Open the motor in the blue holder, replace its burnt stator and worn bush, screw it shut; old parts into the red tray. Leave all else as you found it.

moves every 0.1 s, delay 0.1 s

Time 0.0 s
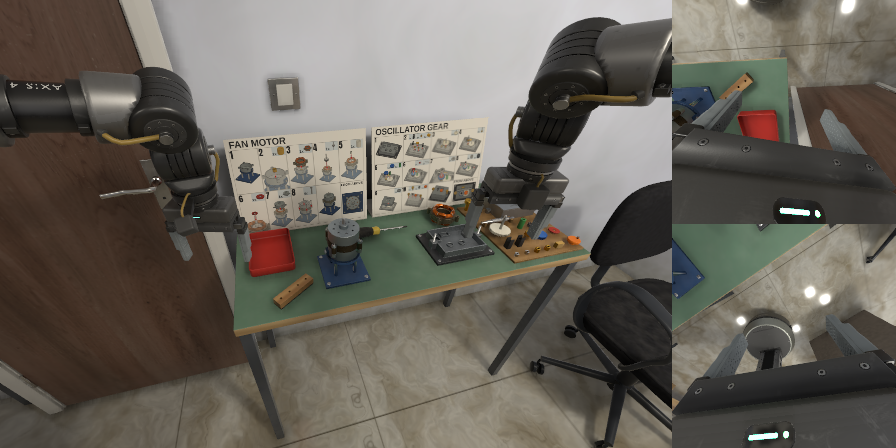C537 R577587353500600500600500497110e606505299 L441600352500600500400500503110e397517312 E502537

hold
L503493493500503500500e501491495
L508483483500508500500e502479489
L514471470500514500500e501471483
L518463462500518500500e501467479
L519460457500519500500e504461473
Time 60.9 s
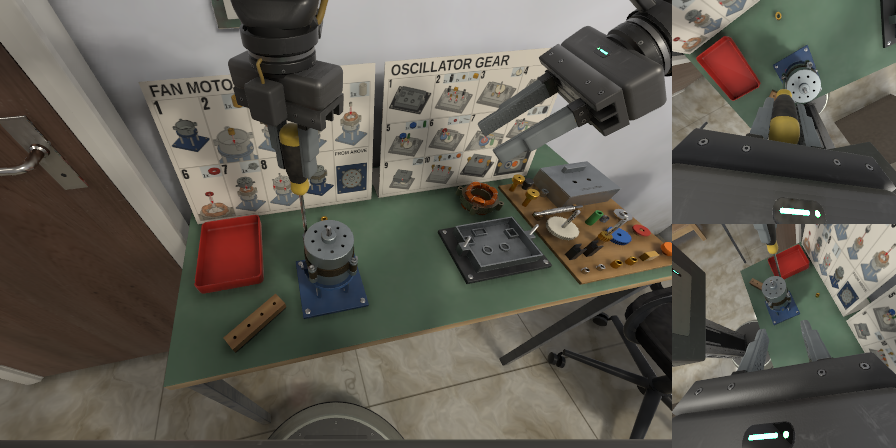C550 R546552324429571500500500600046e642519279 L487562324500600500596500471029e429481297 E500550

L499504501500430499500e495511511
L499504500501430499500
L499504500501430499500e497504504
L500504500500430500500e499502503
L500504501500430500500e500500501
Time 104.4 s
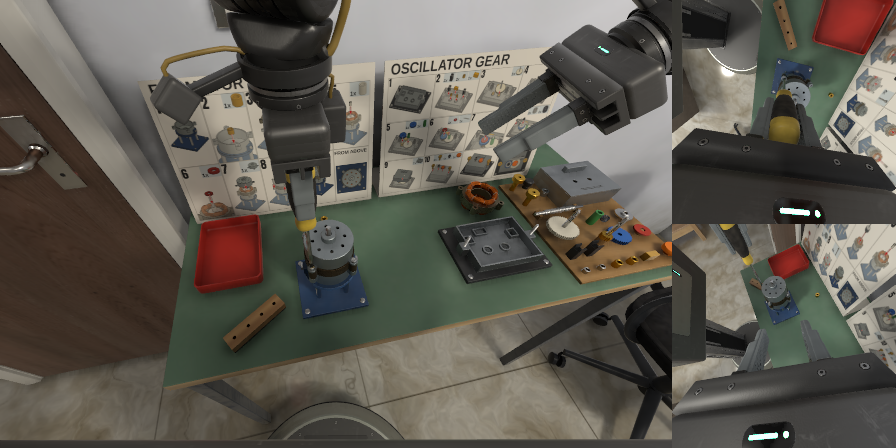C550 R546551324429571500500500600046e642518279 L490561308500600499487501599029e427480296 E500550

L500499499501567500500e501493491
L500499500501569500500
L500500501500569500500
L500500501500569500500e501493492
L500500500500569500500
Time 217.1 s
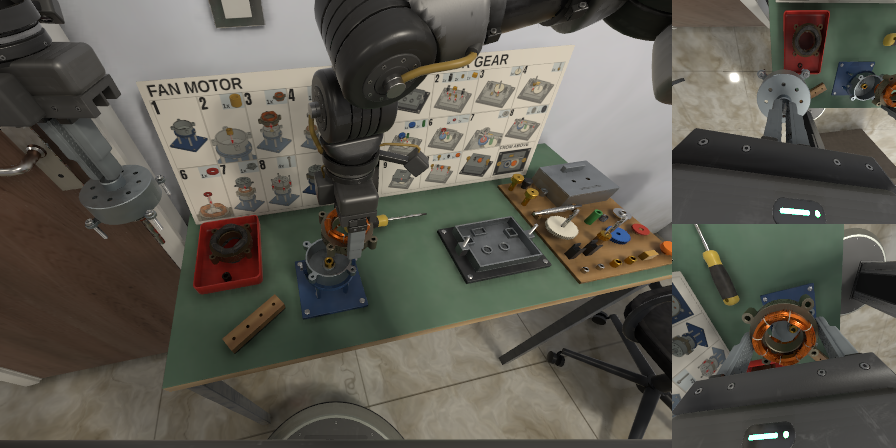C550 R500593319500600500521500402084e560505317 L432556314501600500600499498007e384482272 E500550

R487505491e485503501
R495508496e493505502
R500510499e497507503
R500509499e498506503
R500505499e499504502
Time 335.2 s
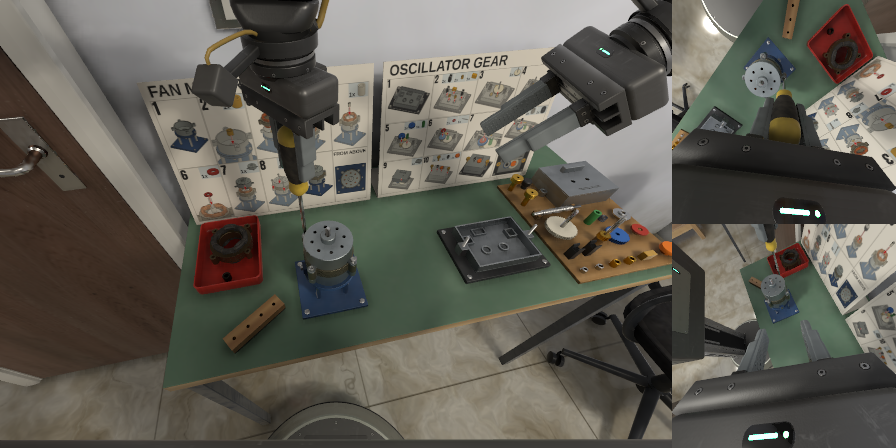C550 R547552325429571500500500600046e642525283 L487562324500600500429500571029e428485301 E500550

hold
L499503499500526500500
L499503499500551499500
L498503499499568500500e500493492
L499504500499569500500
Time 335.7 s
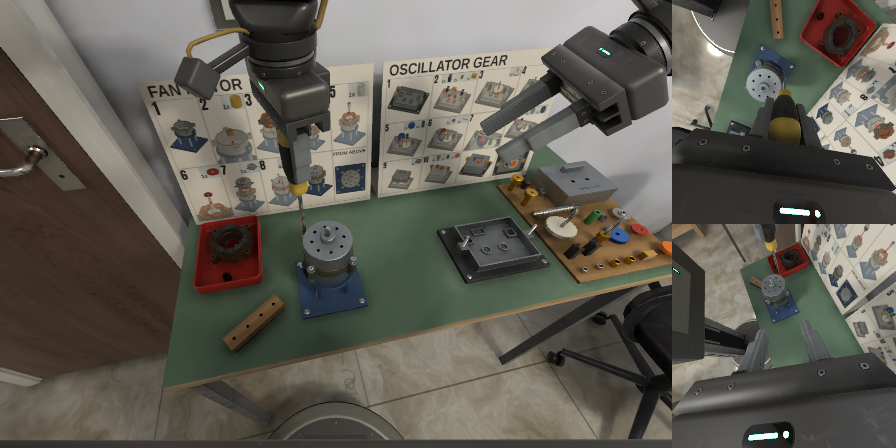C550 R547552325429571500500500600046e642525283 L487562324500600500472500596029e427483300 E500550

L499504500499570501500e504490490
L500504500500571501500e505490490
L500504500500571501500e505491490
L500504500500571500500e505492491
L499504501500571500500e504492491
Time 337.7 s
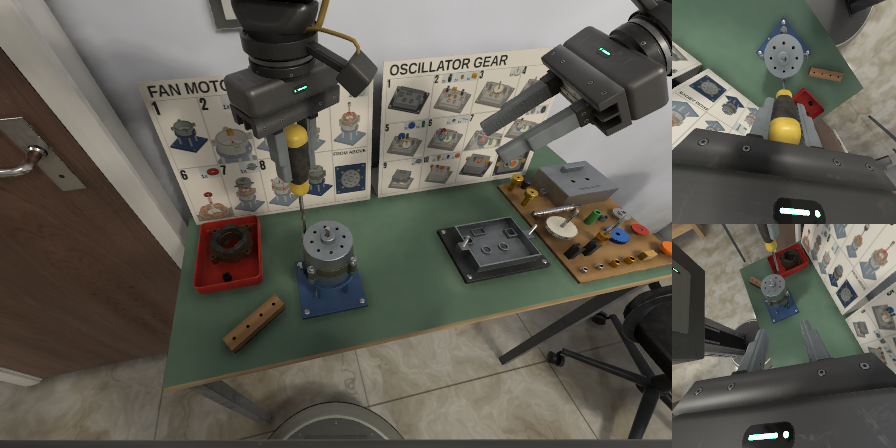C550 R547552325429571500500500600046e642524283 L487562324500600500423500436029e434473286 E500550

L500497500500441500500
L499498500500432500500
L500500501500431500500e495507511
L500500500500431500500
L500500500500431500500
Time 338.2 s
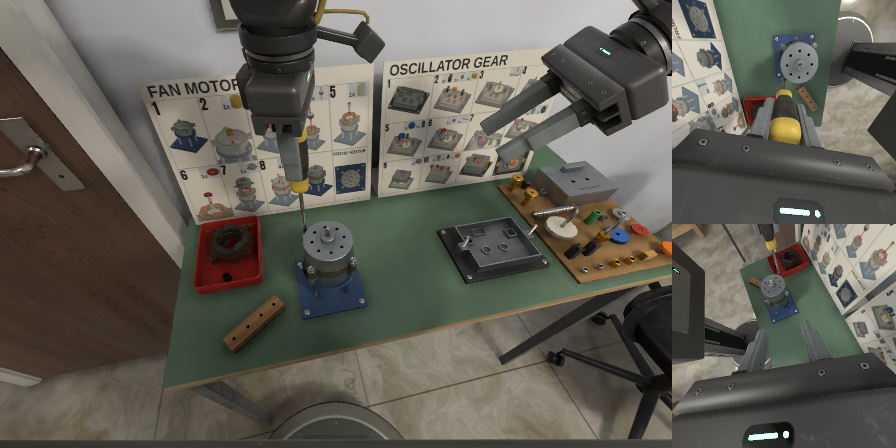C550 R547552325429571500500500600046e642525283 L487562324500600500516500401029e431476291 E500550

L500499499500431500500
L500500500500431500500e497508509
L500500500500431500500
L500500500500431501500
L500500499500430501500e499506507
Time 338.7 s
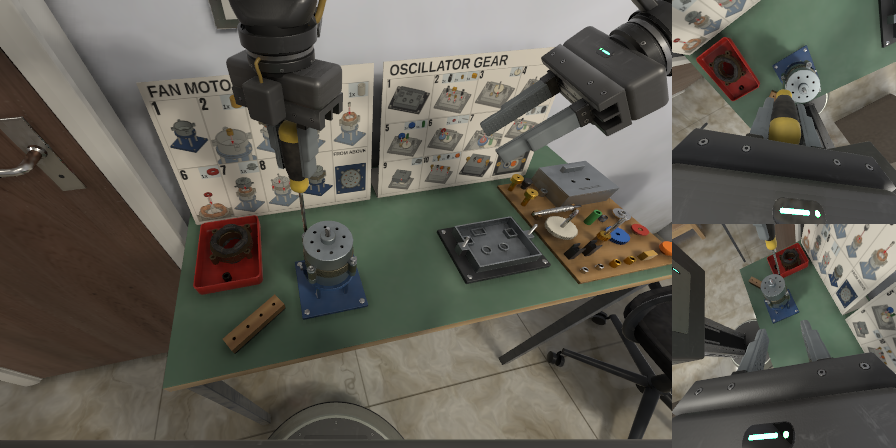C550 R547552325429571500500500600046e642524283 L487561324500600500596500472029e429480296 E500550

L500500499500431500500
L500500499500431500500e498505506
L500500500500431500500
L500500500500431500500e500505505
L500500500500431500500e500501501
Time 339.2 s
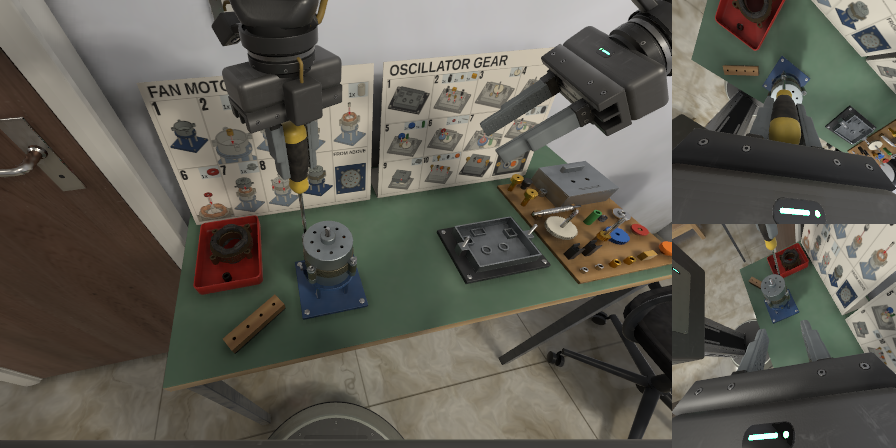C550 R547552325429571500500500600046e642525283 L487562324500600500567500575029e428483299 E500550

L500499500500431500500
L500499500500431500500e501499499
L500501500500431500500e500501501
L500504500500431500500
L500507499500435500500e498506507
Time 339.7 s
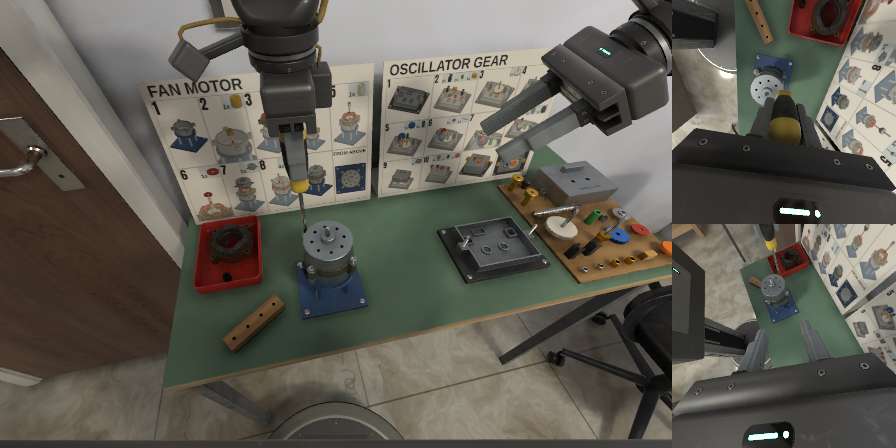C550 R547552325429571500500500600046e642525283 L487562324500600500462500592029e428484300 E500550

L499506500500456500500e498504504
L500504500499480499500e498501501
hold
hold
hold
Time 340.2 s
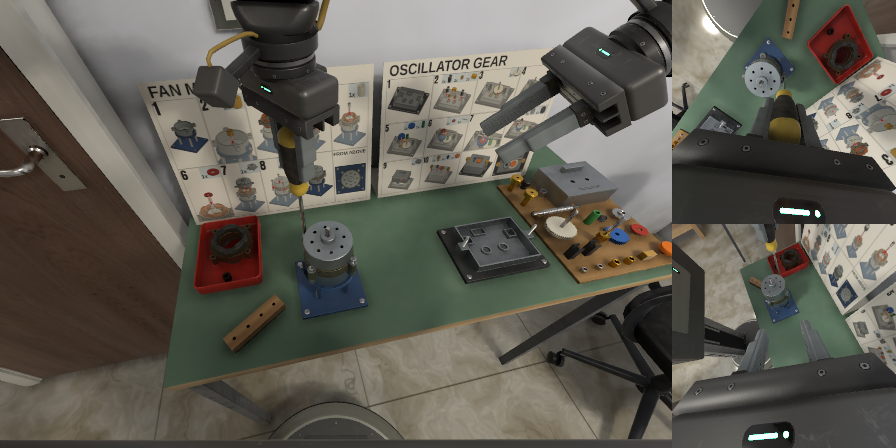C550 R547552325429571500500500600046e642525283 L487563324500600500429500570029e428484301 E500550

L500503499500526500500
L499503499500551500500
L499504499499567500500e500493493
L499504500499570500500e502492491
L499504500499570500500e504492490
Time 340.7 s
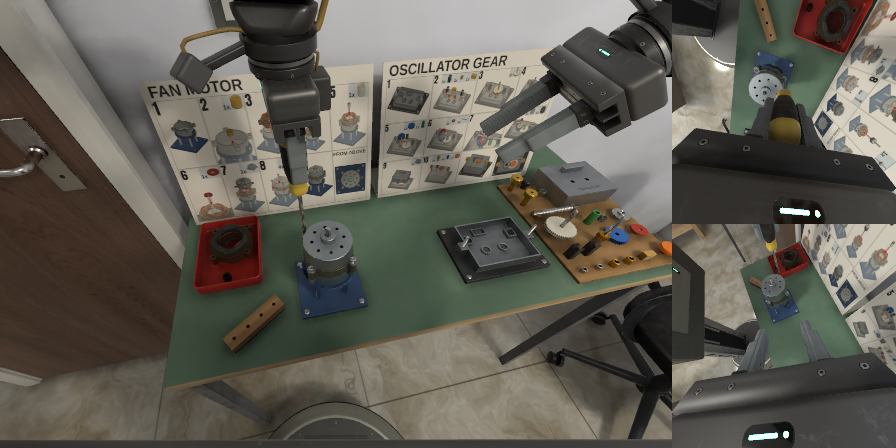C550 R547552325429571500500500600046e642525283 L487563324500600500493500600029e428482298 E500550

L499503500500571500500e504493491
L499503500500571501500
L500504500500570501500
L500503501500570500500e506492490
L500503501500570500500
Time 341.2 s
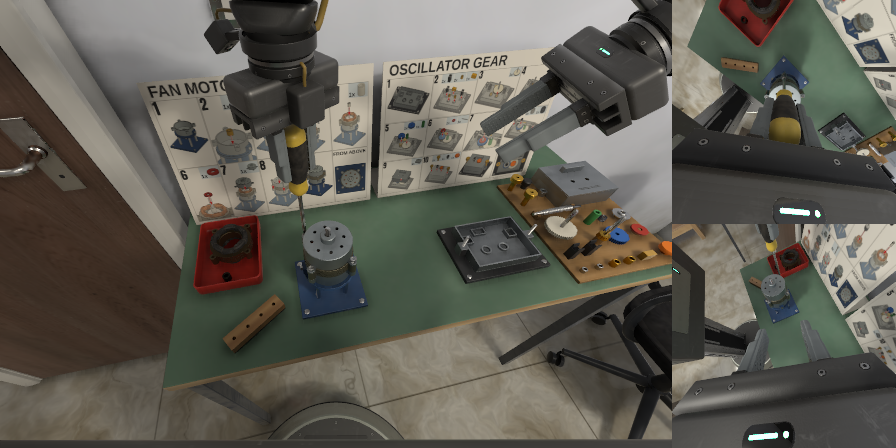C550 R547552325429571500500500600046e642525283 L487563324500600500587500549029e430478294 E500550

L500503501500571500500
L500503500501571500500
L500503501501570500500e506492489
L500503501500570499500
L501503501500571499500
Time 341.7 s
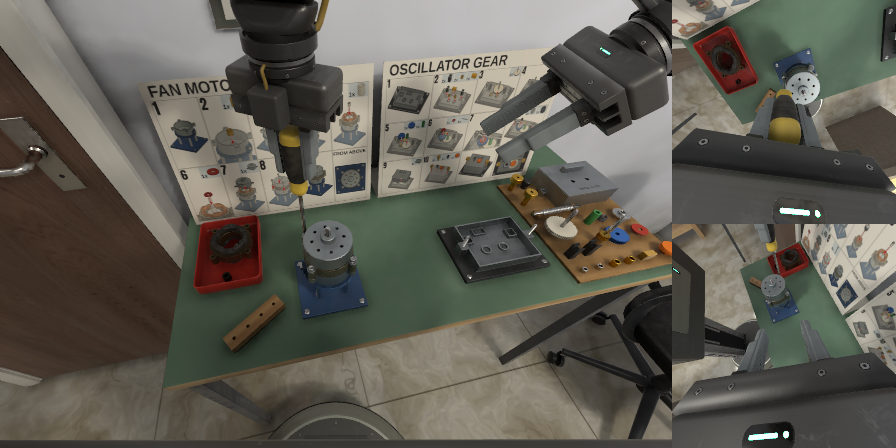C550 R547552325429571500500500600046e642525283 L486563324500600500582500443029e433474288 E500550

L501503500500571499500e502497496
L501503500501570499500
L501503500500571499500e498501501
L500503500500571499500
L500503500500571499500e497502504
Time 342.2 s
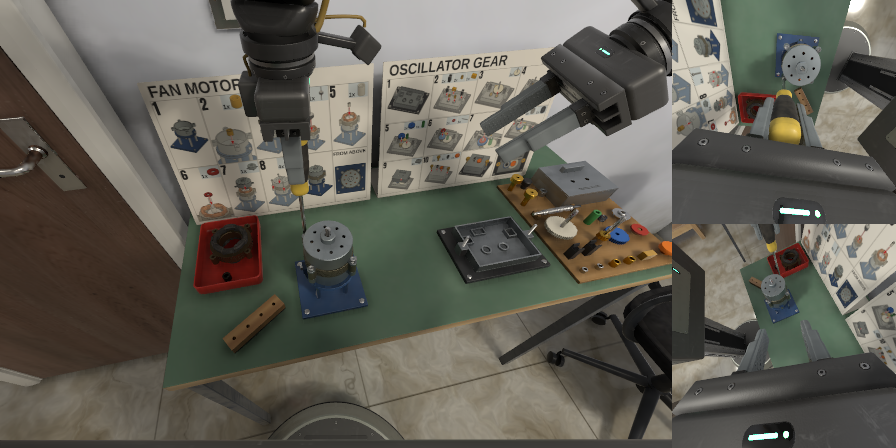C550 R547552325429571500500500600046e642525283 L487563324500600500483500401029e434473286 E500550

L500501500500570499500
L500498500500562499500e496502504
L501497500500521500500
L501496500500474500500
L500497500500441499500
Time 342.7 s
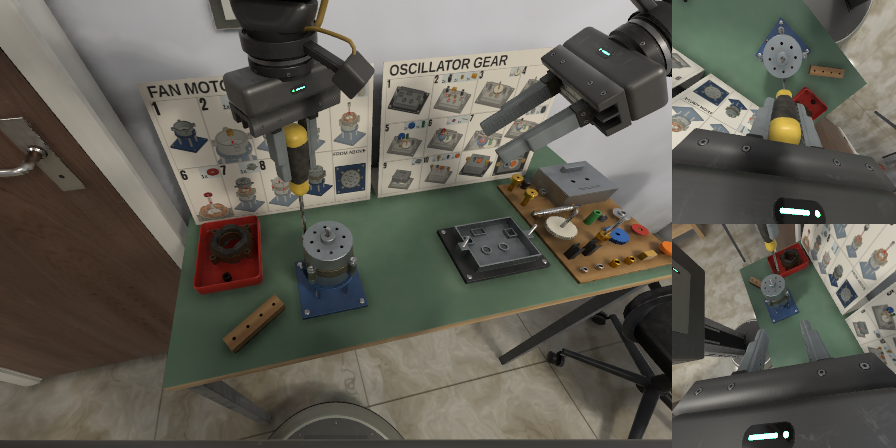C550 R547552325429571500500500600046e642525283 L487562324500600500434500425029e433474287 E500550

L499498500500432499500
L500499500500431500500
L500500500500431500500
L501500500500431500500
L500500500500431500500
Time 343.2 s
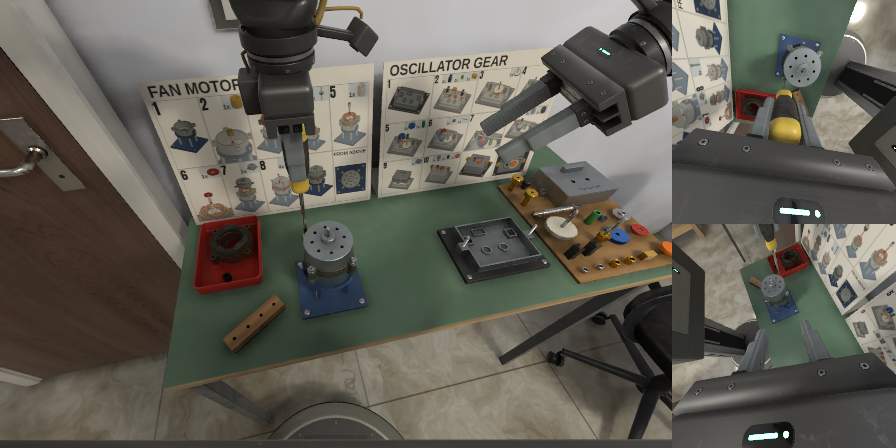C550 R547552325429571500500500600046e642525283 L487562324500600500538500407029e429478294 E500550

L500500500500431500500e498508509
L499500500500431500500
L500500499500431500500e500504505
L500500499500431500500
L500500499500430500500e500505506
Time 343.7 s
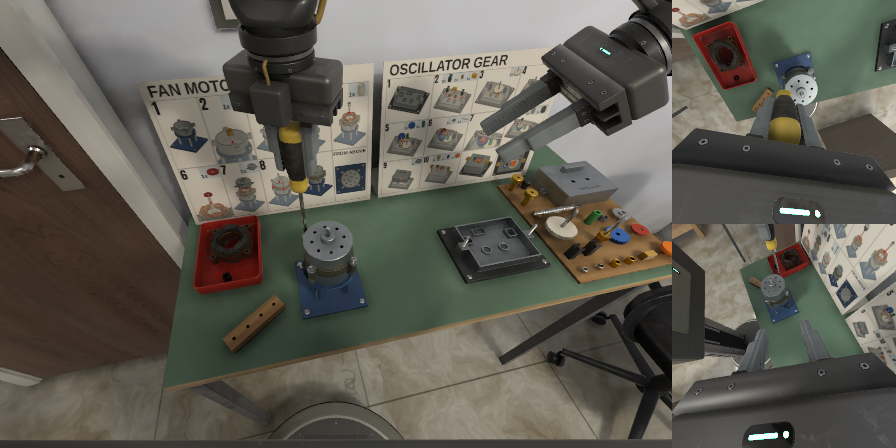C550 R547552325429571500500500600046e642525283 L487562324500600501600500494029e428481297 E500550

L500500500500431500500
L500499500500431500500e500504504
L500500500500431500500e501501501
L500500500500431500500e501500500
L500500500500431500500e501498499
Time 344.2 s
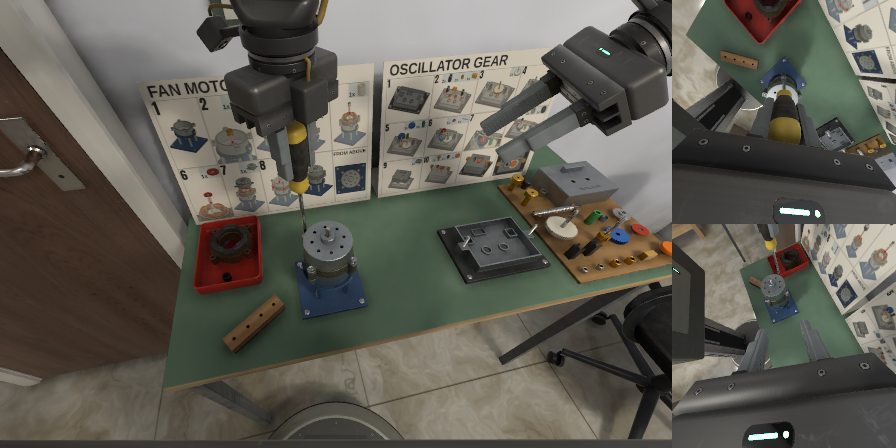C550 R547552325429571500500500600046e642525283 L487562324500600500549500587029e428483299 E500550

L500499500500431500500
L499500500500430500500e500500500
L500504500500431500500e499502501
L500507500500435500500e498504504
L500506499500456500500e498506506
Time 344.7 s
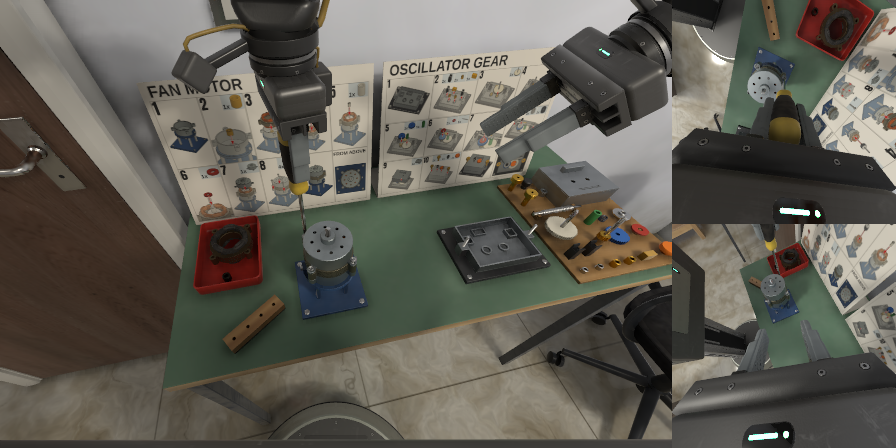C550 R547552325429571500500500600046e642525283 L487563324499600500443500582029e428484300 E500550

L500504500500479499500e497505505
L500503500499495499500
hold
hold
L500504499500526500500
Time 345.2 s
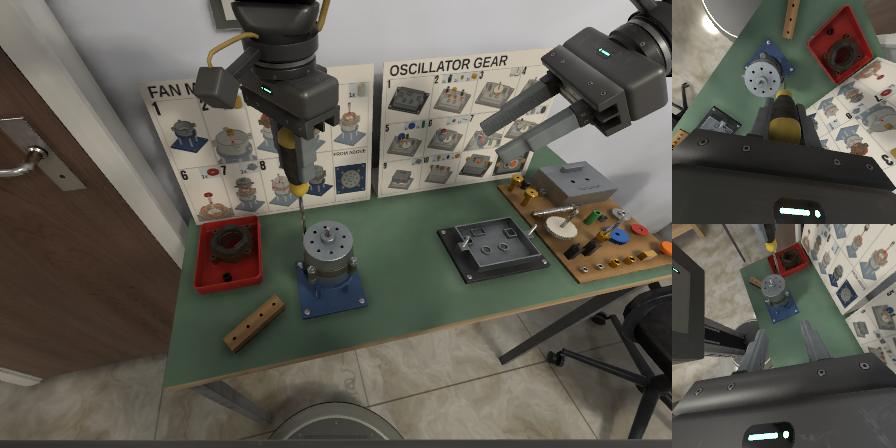C550 R547552325429571500500500600046e642525283 L487563324500600500429500570029e428484301 E500550

L499505499499551500500
L499505500499567500500e500494493
L499505500499570500500e501492491
L499505500499571500500e503492490
L499505500500571500500e504492492
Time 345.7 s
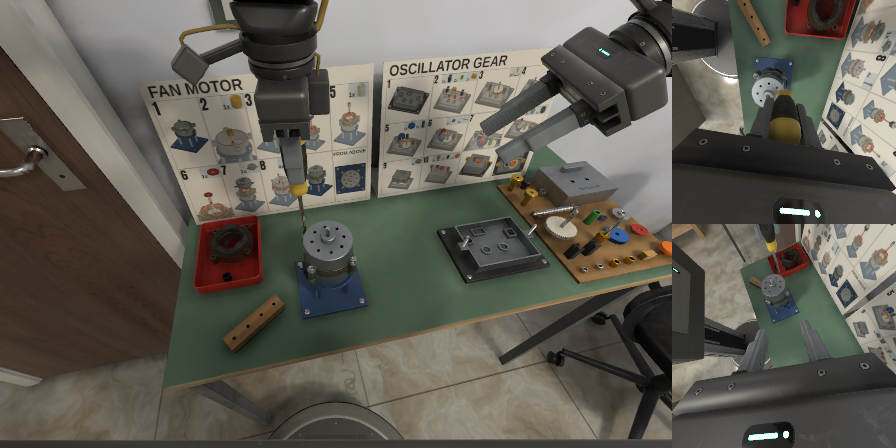C550 R547552325429571500500500600046e642525283 L487563324500600500516500599029e428481297 E500550

L499505500500571501500e504493492
L500505501500571501500e505493492
L500505501500570501500e506493491
L500505501500570500500e506492491
L500505501500570500500e505492490
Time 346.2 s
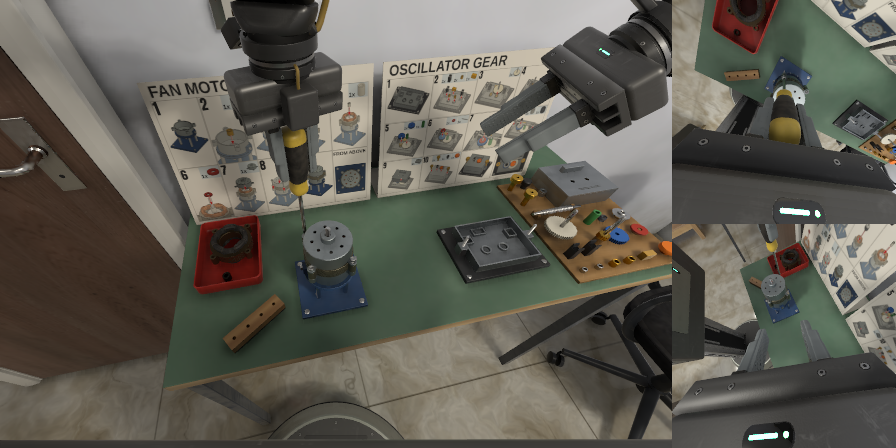C550 R547552325429571500500500600046e642525283 L487563324500600500596500529029e431477293 E500550

L500505501500571500500
L500505501500571500500
L500505501500571500500
L500505500500571499500e505493490
L501505500500571499500e502497495
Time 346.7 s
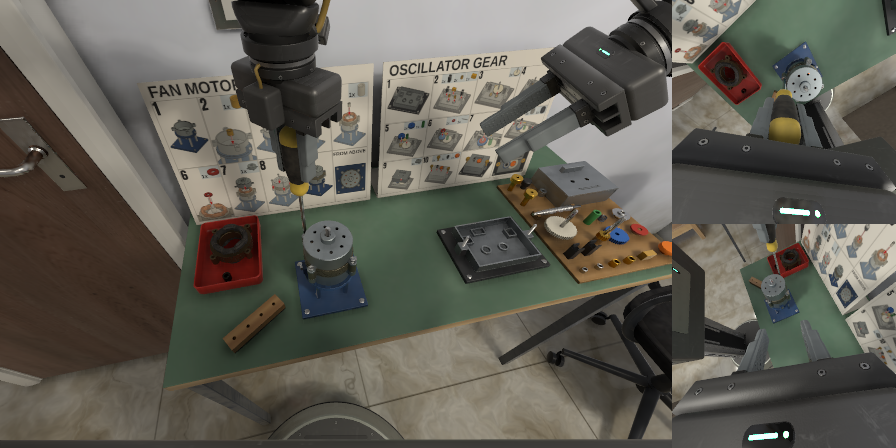C550 R547552325429571500500500600046e642525283 L487563324499600500568500426029e433474288 E500550

L501505500500571499500e500498497
L501505500500571499500e497503504
L500505500500572499500e497501502
L500505500500569499500e497502503
L500504500500555499500e497503504
